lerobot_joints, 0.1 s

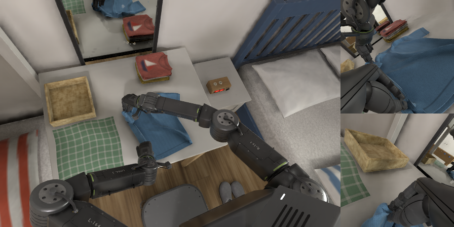R joints 71 -7 -95 41 -112 33 -144, 632 147 841, -4 23 -97, 90 44 7, 0, tips 12 31 106, 22 39 105, 7 42 106, -8 36 47, -18 35 42. L joints 85 47 -125 132 14 -63 111, 405 106 846, 2 -17 -98, -99 11 -4, 0, tips 12 -29 105, 14 -41 105, 5 -38 53, -8 -36 47, -18 -35 43. Torso joints 727. Base. Camera 230 221 1748, 32 -27 -91, -35 -92 15
{"right_j1.pos": 71.4, "right_j2.pos": -6.8, "right_j3.pos": -95.1, "right_j4.pos": 41.3, "right_j5.pos": -112.0, "right_j6.pos": 32.5, "right_j7.pos": -144.3, "right_grip.pos": 0, "right_thumb_x.pos": 12.2, "right_thumb_y.pos": 30.9, "right_thumb_z.pos": 105.7, "right_index_x.pos": 21.9, "right_index_y.pos": 39.4, "right_index_z.pos": 104.7, "right_middle_x.pos": 6.6, "right_middle_y.pos": 42.2, "right_middle_z.pos": 106.2, "right_ring_x.pos": -8.1, "right_ring_y.pos": 35.6, "right_ring_z.pos": 46.8, "right_little_x.pos": -18.4, "right_little_y.pos": 35.0, "right_little_z.pos": 42.4, "left_j1.pos": 84.7, "left_j2.pos": 46.8, "left_j3.pos": -124.6, "left_j4.pos": 132.5, "left_j5.pos": 14.1, "left_j6.pos": -62.5, "left_j7.pos": 111.3, "left_grip.pos": 0, "left_thumb_x.pos": 12.1, "left_thumb_y.pos": -29.0, "left_thumb_z.pos": 105.3, "left_index_x.pos": 14.3, "left_index_y.pos": -40.9, "left_index_z.pos": 104.8, "left_middle_x.pos": 5.4, "left_middle_y.pos": -37.7, "left_middle_z.pos": 52.8, "left_ring_x.pos": -8.1, "left_ring_y.pos": -36.0, "left_ring_z.pos": 46.8, "left_little_x.pos": -18.3, "left_little_y.pos": -35.0, "left_little_z.pos": 42.9, "t1.pos": 726.9, "forward.pos": 0.0, "left.pos": 0.0, "turn_left.pos": 0.0}

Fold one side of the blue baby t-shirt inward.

{"right_j1.pos": 74.8, "right_j2.pos": -2.8, "right_j3.pos": -96.6, "right_j4.pos": 51.2, "right_j5.pos": -120.3, "right_j6.pos": 38.0, "right_j7.pos": -126.0, "right_grip.pos": 0, "right_thumb_x.pos": 14.9, "right_thumb_y.pos": 58.8, "right_thumb_z.pos": 92.9, "right_index_x.pos": 15.3, "right_index_y.pos": 28.2, "right_index_z.pos": 99.1, "right_middle_x.pos": 3.5, "right_middle_y.pos": 29.5, "right_middle_z.pos": 98.7, "right_ring_x.pos": -8.1, "right_ring_y.pos": 35.7, "right_ring_z.pos": 46.6, "right_little_x.pos": -18.2, "right_little_y.pos": 35.1, "right_little_z.pos": 42.3, "left_j1.pos": 86.2, "left_j2.pos": 43.0, "left_j3.pos": -125.0, "left_j4.pos": 132.1, "left_j5.pos": 17.4, "left_j6.pos": -66.5, "left_j7.pos": 110.7, "left_grip.pos": 0, "left_thumb_x.pos": 15.1, "left_thumb_y.pos": -52.1, "left_thumb_z.pos": 96.3, "left_index_x.pos": 18.6, "left_index_y.pos": -20.9, "left_index_z.pos": 94.9, "left_middle_x.pos": 5.4, "left_middle_y.pos": -37.5, "left_middle_z.pos": 53.0, "left_ring_x.pos": -8.2, "left_ring_y.pos": -36.2, "left_ring_z.pos": 46.5, "left_little_x.pos": -17.9, "left_little_y.pos": -34.2, "left_little_z.pos": 43.0, "t1.pos": 726.7, "forward.pos": 0.0, "left.pos": 0.0, "turn_left.pos": 0.0}
